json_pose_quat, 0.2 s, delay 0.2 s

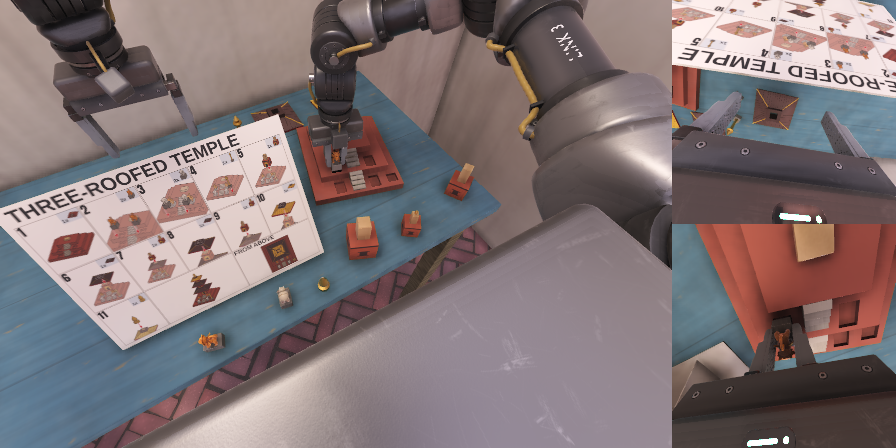R 566 -263 65, 0 0 -100, -22 -97 0, 23. L 567 60 266, 0 0 -100, 5 100 0, 110. Base. Camera 111 -32 592, 47 -24 -85, -46 -89 0
{"right": {"position": [0.566, -0.263, 0.065], "rotation": [0.001, -0.994, 0.113, 0.001], "gripper": 0.023}, "left": {"position": [0.567, 0.060, 0.266], "rotation": [0.001, 0.026, 1.000, 0.000], "gripper": 0.110}, "base": [0.000, 0.000, 0.000]}

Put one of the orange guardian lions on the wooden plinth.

{"right": {"position": [0.565, -0.263, 0.052], "gripper": 0.013}}
